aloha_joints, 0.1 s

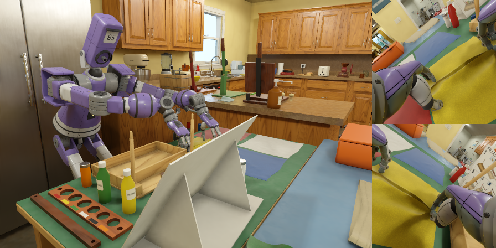R joints 114 0 -89 60 45 -74 75, 668 71 14, 1 0 -100, 99 -14 1, 13, tips 17 47 116, 20 61 122, 4 88 124, -12 81 122. L joints 97 42 -57 73 56 -62 19, 690 259 15, 0 0 -100, -99 13 -1, 61, tips 15 -14 124, 21 -79 125, 4 -99 125, -13 -72 122. Torso joints 318. Base. Camera 1345 -767 424, -60 76 -26, 79 62 1
[1.695, 0.725, -0.998, 1.268, 0.977, -1.075, 0.323, 0.63, 0.015, -0.014, 0.124, 0.021, -0.079, 0.125, 0.004, -0.099, 0.125, -0.013, -0.072, 0.122, 1.992, -0.001, -1.550, 1.043, 0.786, -1.287, 1.305, 0.13, 0.017, 0.047, 0.116, 0.020, 0.061, 0.122, 0.004, 0.088, 0.124, -0.012, 0.081, 0.122, 0.318, 0.000, 0.000, 0.000]

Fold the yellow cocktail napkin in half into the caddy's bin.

[1.691, 0.722, -1.001, 1.261, 0.977, -1.073, 0.320, 0.12, 0.018, -0.051, 0.114, 0.020, -0.059, 0.121, 0.005, -0.085, 0.125, -0.013, -0.083, 0.121, 1.987, -0.003, -1.550, 1.040, 0.794, -1.287, 1.303, 0.00, 0.018, 0.055, 0.114, 0.020, 0.049, 0.119, 0.004, 0.074, 0.123, -0.012, 0.071, 0.122, 0.318, 0.000, 0.000, 0.000]
